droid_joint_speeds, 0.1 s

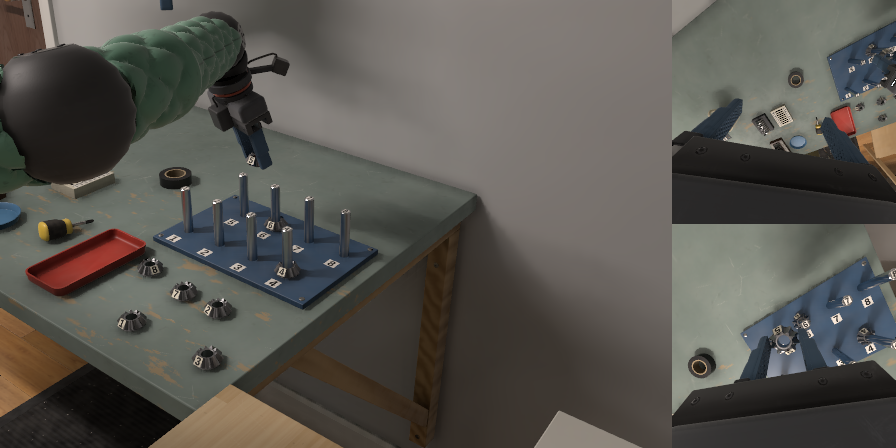R joints 103 9 -102 86 -92 71 -124, 826 203 135, 29 11 -95, 39 -92 1, 39. L joints -24 128 30 102 123 -83 28, 703 456 344, 0 0 -100, 0 -100 0, 110. Torso joints 584. Camera 688 -911 625, 21 85 -48, 97 -23 3

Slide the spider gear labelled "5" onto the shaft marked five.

[0.06, -0.11, -0.10, 0.04, 0.04, -0.08, 0.14, 0.73, 0.00, 0.01, 0.01, -0.01, 0.01, -0.01, 0.00, 0.00, -0.007]
